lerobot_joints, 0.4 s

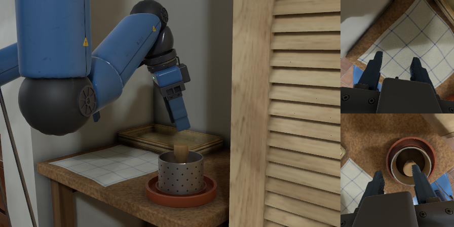R joints -14 -10 128 -12 -104 53, 402 -179 159, 27 -14 -95, -67 -74 -9, 52. L joints -15 -7 119 -8 -97 39, 433 155 125, 28 7 -96, 44 -89 7, 51. Torso joints 804. Base. Camera -269 -640 330, 80 58 -19, 58 -81 -1
{"right_j1.pos": -14.5, "right_j2.pos": -10.3, "right_j3.pos": 128.4, "right_j4.pos": -11.9, "right_j5.pos": -104.1, "right_j6.pos": 52.9, "right_grip.pos": 55, "left_j1.pos": -14.5, "left_j2.pos": -7.2, "left_j3.pos": 119.3, "left_j4.pos": -7.8, "left_j5.pos": -97.0, "left_j6.pos": 39.4, "left_grip.pos": 54, "t1.pos": 804.0, "forward.pos": 0.0, "left.pos": 0.0, "turn_left.pos": 0.0}

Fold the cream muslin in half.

{"right_j1.pos": -20.1, "right_j2.pos": -7.0, "right_j3.pos": 123.3, "right_j4.pos": -14.6, "right_j5.pos": -99.2, "right_j6.pos": 74.7, "right_grip.pos": 55, "left_j1.pos": -12.6, "left_j2.pos": -3.7, "left_j3.pos": 113.4, "left_j4.pos": -6.9, "left_j5.pos": -98.7, "left_j6.pos": 51.6, "left_grip.pos": 54, "t1.pos": 804.0, "forward.pos": 0.0, "left.pos": -0.1, "turn_left.pos": 0.0}
